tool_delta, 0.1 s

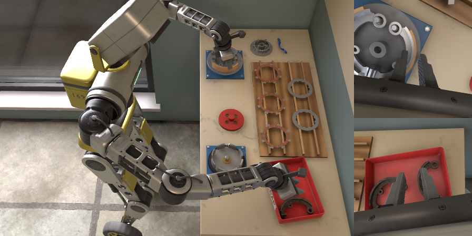R 382 1312 615, 65 74 15, 23 0 -97, 27. L 196 1358 1213, 25 97 3, 16 -1 -99, 20. Base. Camera 1435, -2 82 57, 100 2 0

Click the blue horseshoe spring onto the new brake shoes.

R500500500500500500500 L533489477500506499500 B500500500
